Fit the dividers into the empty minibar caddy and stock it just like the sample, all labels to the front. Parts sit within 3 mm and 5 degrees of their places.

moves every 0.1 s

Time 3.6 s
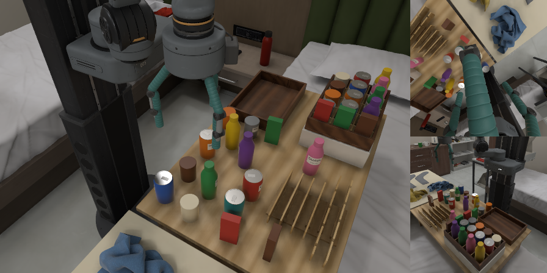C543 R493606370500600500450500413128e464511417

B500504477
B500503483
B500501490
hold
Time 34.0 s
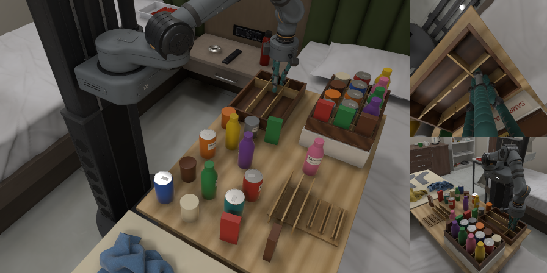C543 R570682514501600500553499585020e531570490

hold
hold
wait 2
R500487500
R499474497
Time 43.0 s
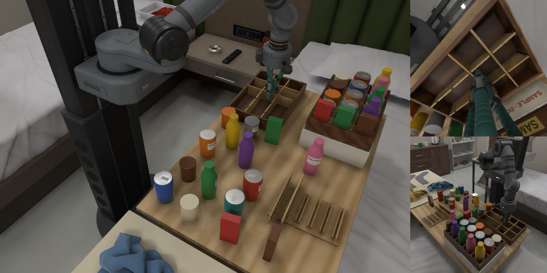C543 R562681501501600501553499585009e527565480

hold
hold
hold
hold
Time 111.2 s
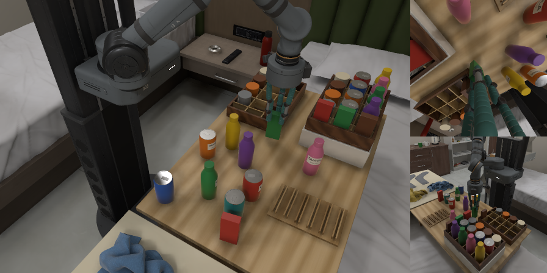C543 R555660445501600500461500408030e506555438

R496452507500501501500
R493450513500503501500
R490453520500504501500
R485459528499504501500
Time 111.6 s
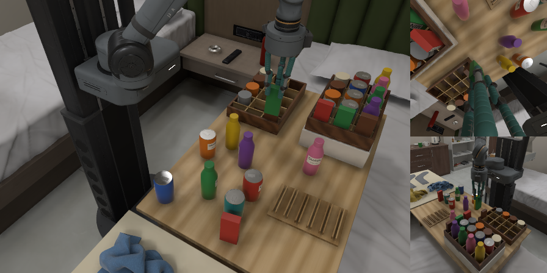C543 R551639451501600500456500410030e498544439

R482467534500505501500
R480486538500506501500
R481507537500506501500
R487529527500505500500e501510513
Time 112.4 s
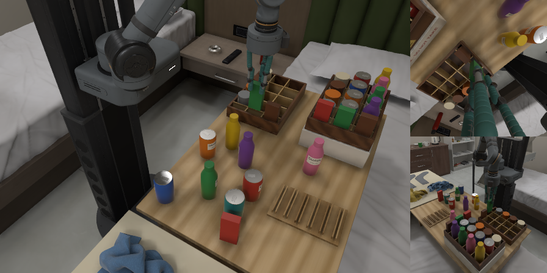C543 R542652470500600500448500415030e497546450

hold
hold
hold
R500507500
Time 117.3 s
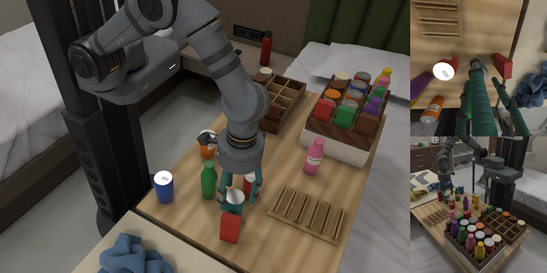C543 R517669374500600500525500403072e481554397

R500505500500500500460
R500501500500500500460e499503500
R500500500500500500460e497501501
R499500500500500500460e499501500
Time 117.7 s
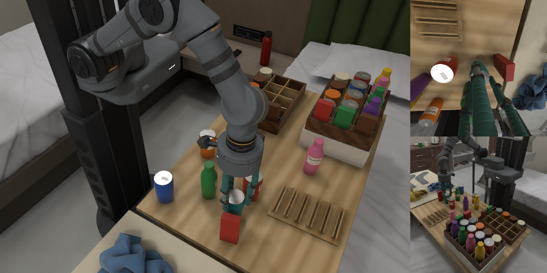C543 R517670374500600500526500403052e481555397

R500500500500500500490e500500500
R500500500500500500490e500500500
R500500500499500500490e499499502
hold
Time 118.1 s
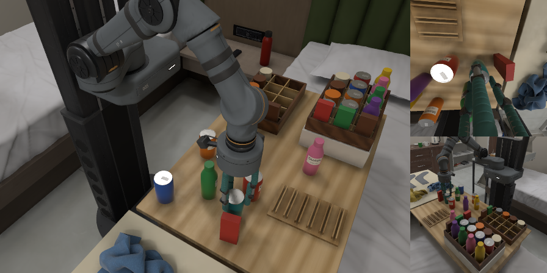C543 R517670374500600499525499403051e481555397

R500500499500500500500
hold
hold
R500487500
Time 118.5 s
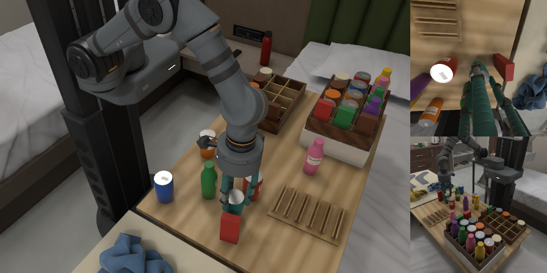C543 R517670374500600500525500403051e481555397

R500472501
R500458502
R501451504500498500500
R504451513500495501500
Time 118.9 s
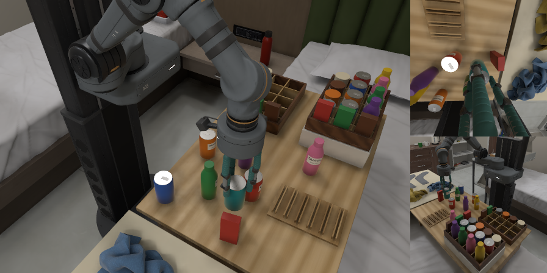C543 R517654374501600499527499404051e476547401

R507456524501491501500
R511464535500486501500
R513472543500483500500
R513479547500481500500
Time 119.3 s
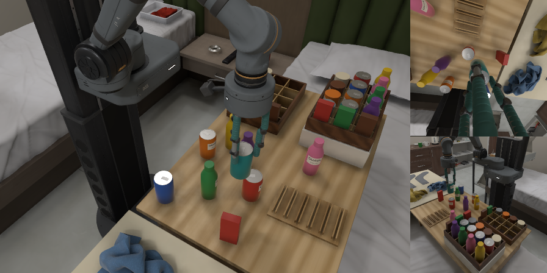C543 R521639385500600499541499409051e473538411

R513484548501481501500
R514489550501481501500
R515492551501481500500
R514495551501481500500
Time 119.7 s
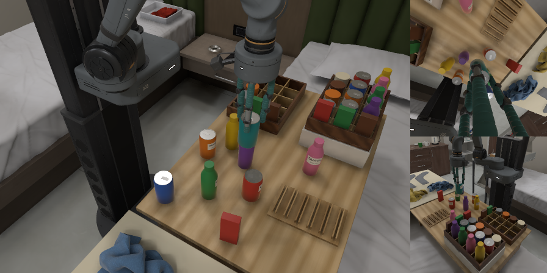C543 R528632410500600499568499427051e475535421

R514497551501481500500
R515499550500481500500
R515500550500481500500e513506519
R514502551501481500500e516505520
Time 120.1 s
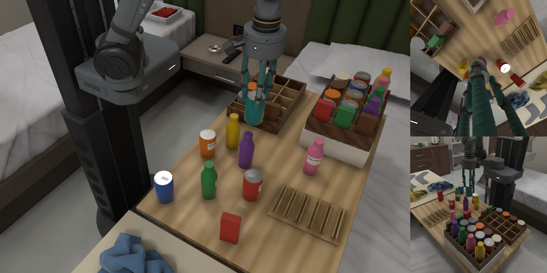C543 R535632432500600499586499450051e480536430

R513503551501481500500e516505521
R515503551501481500500e516504522
R514504551501482500500e520505524
R514504550501482499500e518507524
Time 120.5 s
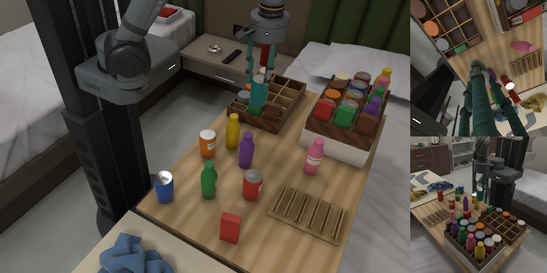C543 R540633451500600499596500473051e489538440

R514504550500481500500
R514506550500481500500
R514510547501483499500
R510516534501488499500
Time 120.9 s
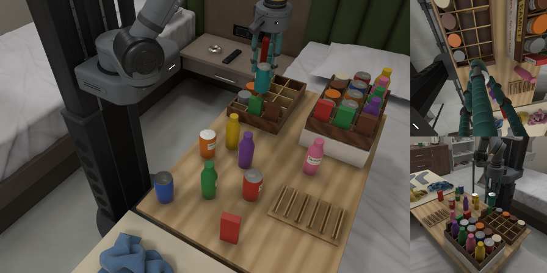C543 R548637475500600499600500504051e498542452

R505518519501493499500
R502512507501497499500
hold
R500499499
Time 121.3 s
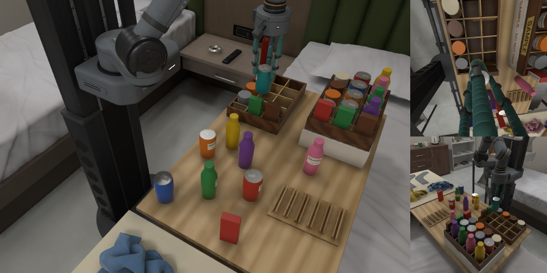C543 R549642481501600500599499511051e501545456

hold
hold
hold
R500510500500499501500
R500521500500499502500
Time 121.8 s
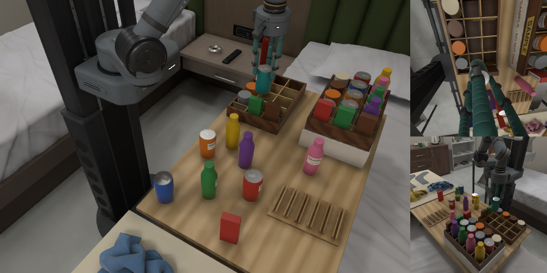C543 R549644481500600500599500511051e502546456

R501528500
R500529500
R499525500
R499521500
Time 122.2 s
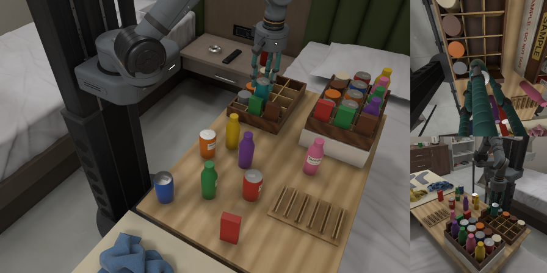C543 R549656481499600500599501511051e506551458

R500520499
R500520499
R500520500
R500519500
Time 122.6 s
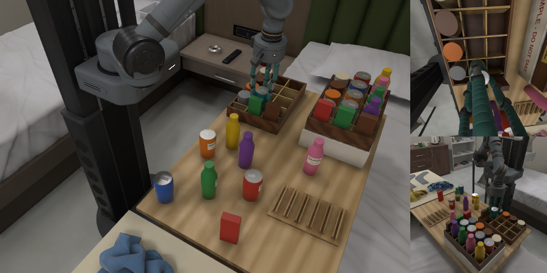C543 R549665480499600500599501511051e508555459

R500512500
R500505500
hold
R500502500500500500510
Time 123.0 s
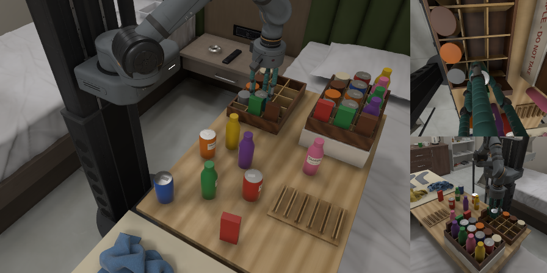C543 R549668480499600500599501511051e509557460

hold
hold
R500500500
hold
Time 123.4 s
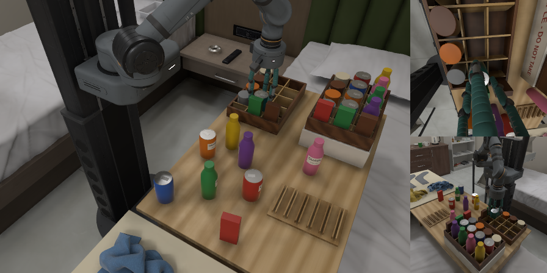C543 R549669480499600500599501511061e510557460

hold
hold
R500487500
R500474498500501500500
R497468487500506500500
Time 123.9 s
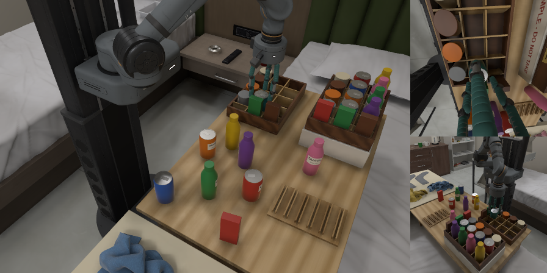C543 R549663480499600500599501511061e508554459

R492469473499512500500
R489475460499518500500
R487484452500522500500e479489468
R486489448500524500500
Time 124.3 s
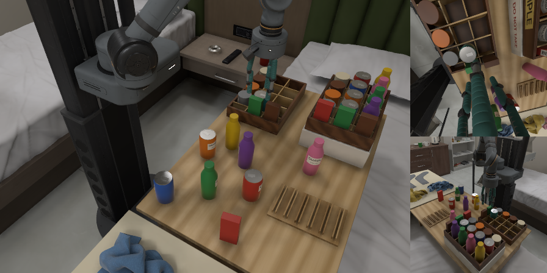C543 R545652464500600500599500486061e499546447

R485489448500524501497
R486490449499523501500
R487491449499523501500
R486493448499524500500
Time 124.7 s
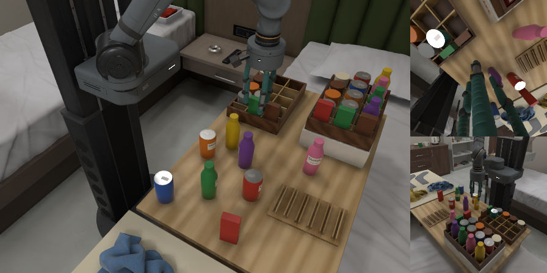C543 R538648442499600500588500452058e490542435

R486494447499524500500
R486496448499524500500
R486497448499524500500
R486500448500524500500
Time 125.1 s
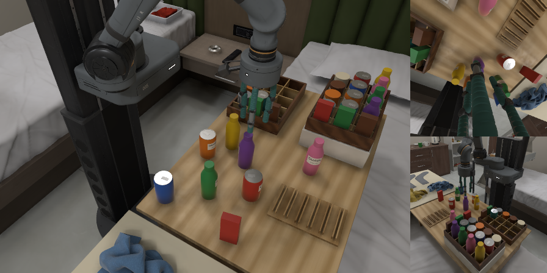C543 R531646419500600500564500423058e482540424

R486502448500524501500
R486503448499524501500e492508476
R486505448499524500500
R485507448499524499500
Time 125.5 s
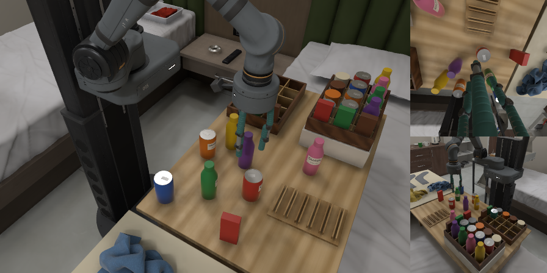C543 R526647399499600500536500407058e478543413

R486508448499523499500
R487509448499523500500
R487510448499523500500
R486510449499523500500
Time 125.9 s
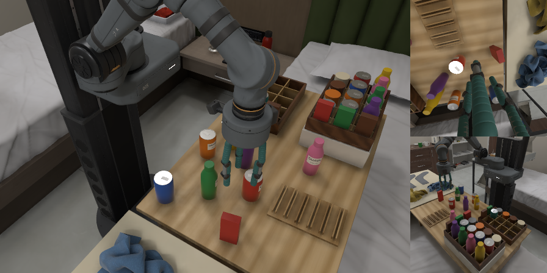C543 R518651373499600500496500400058e476547401

R487510451499523499497
R490512460499519499500
R493512471499513500500
R497507485499506500500
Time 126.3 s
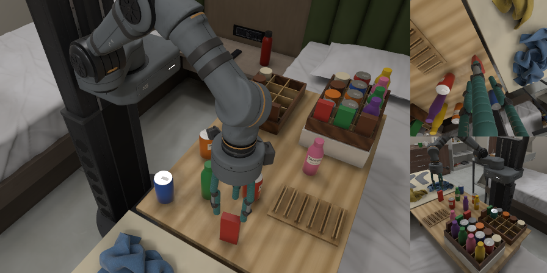C543 R513656356500600501468501405055e476553390

hold
hold
R500500501499500500500
hold
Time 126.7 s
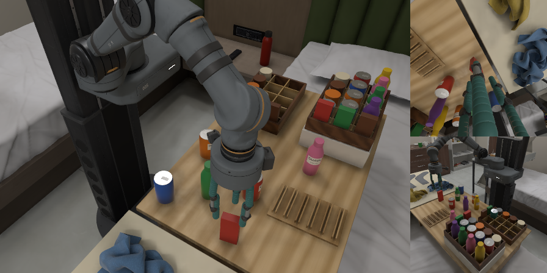C543 R513657355500600500467500406055e476553390

hold
hold
R500510500
R500522500
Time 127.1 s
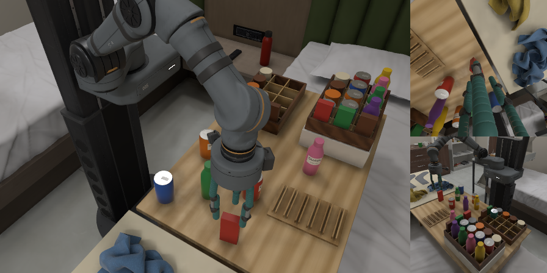C543 R513658355500600499467499406055e476554389

R500527501
R500523500500501499470
R500514500
R499505500500500500500
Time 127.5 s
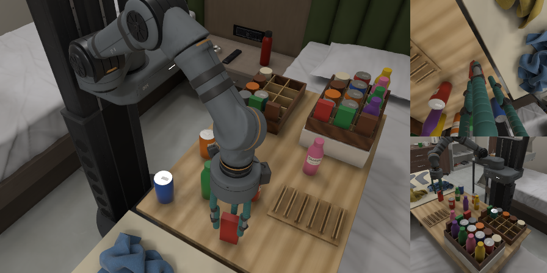C543 R513668355500600500466500406051e478559387

hold
R500500500
hold
hold
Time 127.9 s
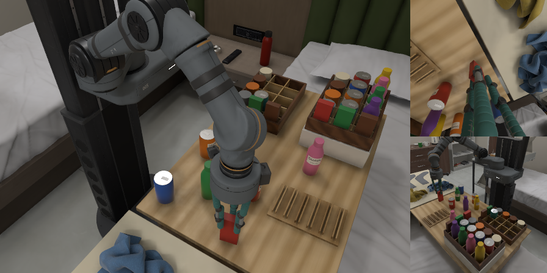C543 R513668355500600500466500406030e478559387

R500487501500500500494
R501473504
R502464516e490480517
R503462528500501500500
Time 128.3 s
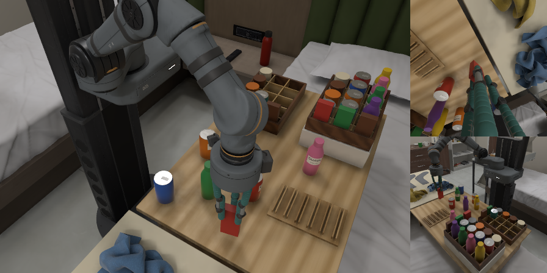C543 R513661356500600499466500406030e475553391

R504465538500502501500
R505470544501503501500
R506475547501503501500
R506478548
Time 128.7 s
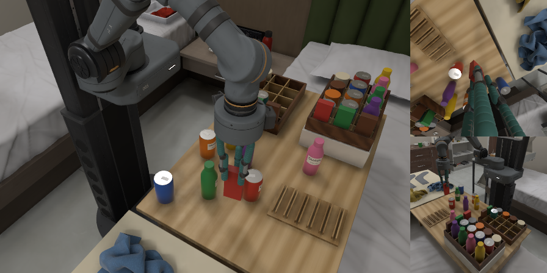C543 R516645376500600499463499407030e471543404

R505479549501502500500
R506480550501503500500
R506482550501503501500
R506484551501502501500
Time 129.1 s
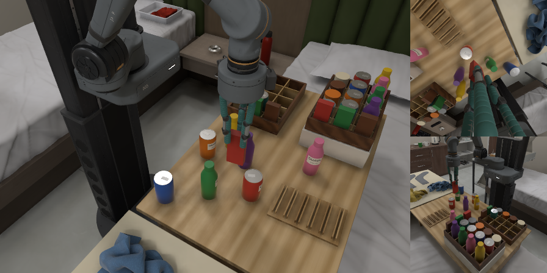C543 R518637394501600499460499408030e468536416

R506485551501502501500
R506486552501503501500
R506488552501503500500
R506490552501502500500
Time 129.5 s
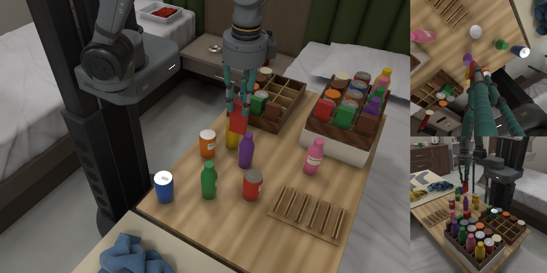C543 R521630419500600499456499410030e467532425

R506492552501502500500
R506494552501503500500
R506496552
R506497553501502500500
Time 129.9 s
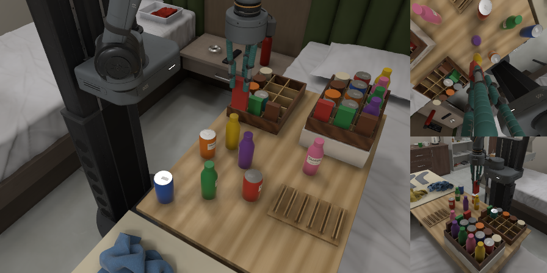C543 R524627442500600499453499412030e470531433

R506500553501503500500e514506520
R507504552e516508521
R505512550501502500500e518509523
R506520546501502500500
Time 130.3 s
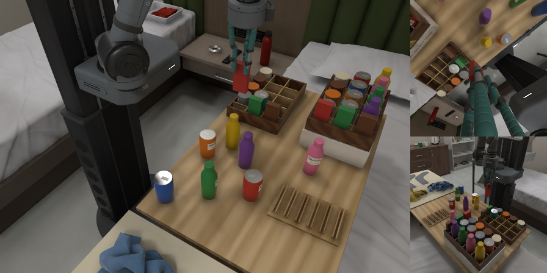C543 R527629465500600499449499414030e478534442

R505531538501502500500
R504539528
R502538514
R501531505501500499500
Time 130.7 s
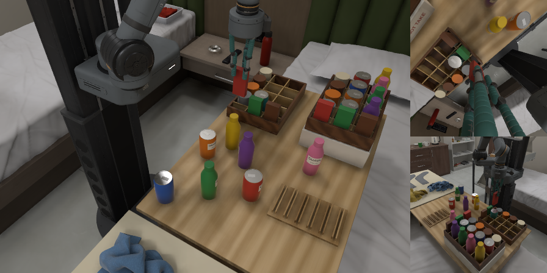C543 R529644478499600499448499415030e486540451

R500517500
hold
R500500499
hold
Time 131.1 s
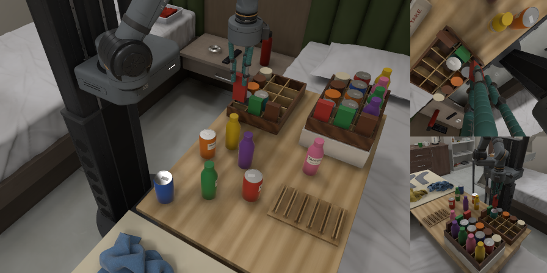C543 R529649478500600500448500415030e487542452

R501502500
R501509500
R500516501499500499500
R500519501
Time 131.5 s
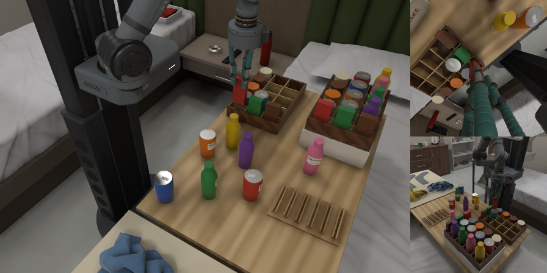C543 R529652478500600499448500415030e489544453

R500518500
R500518499
R500519500
R500520500
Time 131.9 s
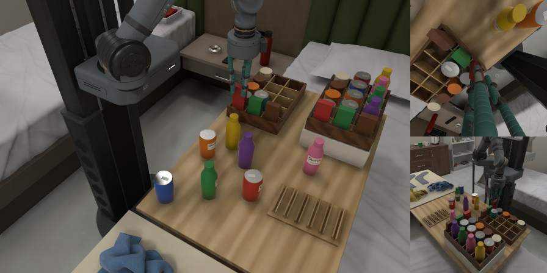C543 R529660478501600499448499415030e492547456

R500518500
R500511500
R499505500
hold
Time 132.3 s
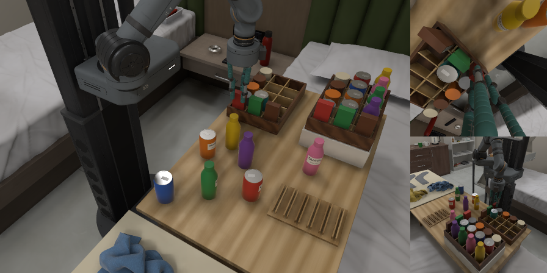C543 R529666478501600499448500415030e493550457

R500501500500500500512
hold
hold
hold
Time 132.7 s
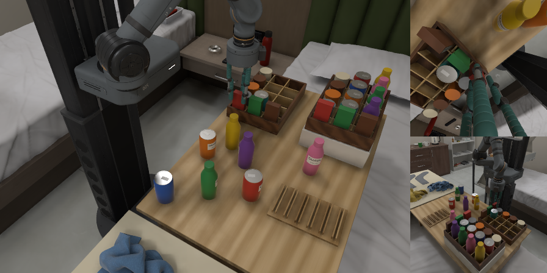C543 R529667478501600499448500415042e494550457

hold
hold
R500489500
R499476500
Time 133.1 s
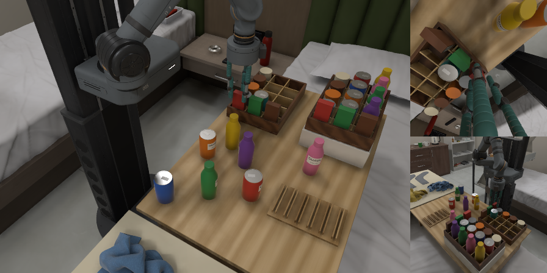C543 R529663478501600499448500415042e493549457

R497466497500502500500
R494464491500506500507
R488471478500513501500
R481481466500519501513
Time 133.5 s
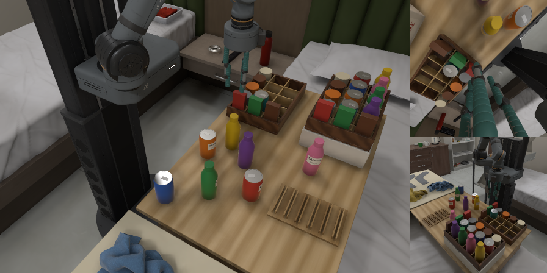C543 R525650472501600499437500423050e485541450

R476491459500523501500
R474498457500525501507
R475501457500525500500
R475501458500524500509e473496480
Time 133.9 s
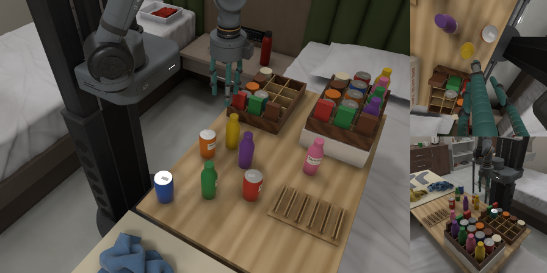C543 R514648453501600500413501451062e473536440

R475501458500524501500e474498482
R475503458499524501508e477497484
R477513461499522501500
R481522467500519501500
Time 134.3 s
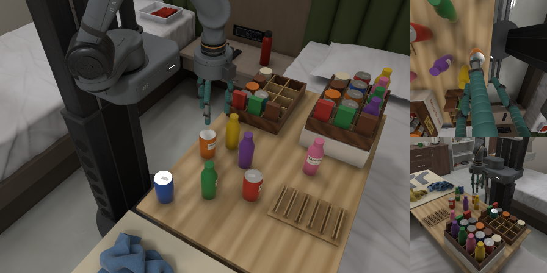C543 R503652436500600500401500484073e463535432

R488525479500512501500
R495523490499505500500
R499514498
R500505500
